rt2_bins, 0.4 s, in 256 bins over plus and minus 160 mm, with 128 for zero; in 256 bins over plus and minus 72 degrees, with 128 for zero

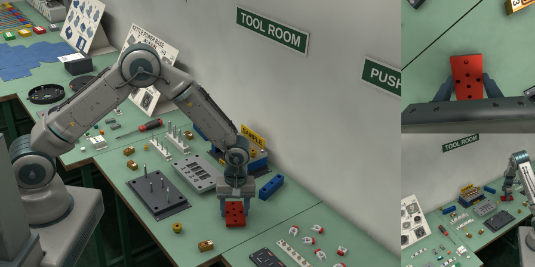R 226 -519 22, 0 0 -100, -22 98 0, 58. Base. Camera -789 -606 943, 83 15 -53, 18 -98 0

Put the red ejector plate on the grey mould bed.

0 141 181 165 128 128 142 144 128 128 128
